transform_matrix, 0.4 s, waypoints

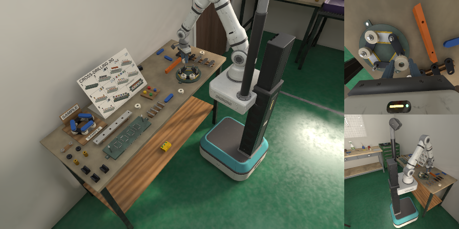R 477 88 96, 1 0 -100, 97 -24 1, 38. Base. Camera -546 1135 1136, 51 -43 -75, -71 -70 -8
matrix: 0.239 0.971 0.006 0.477 0.971 -0.239 -0.003 0.088 -0.001 0.007 -1.000 0.096; gripper: 0.038
base: 0.000 0.000 0.000

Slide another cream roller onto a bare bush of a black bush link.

matrix: 0.237 0.972 0.007 0.474 0.972 -0.237 -0.003 0.090 -0.001 0.007 -1.000 0.091; gripper: 0.030
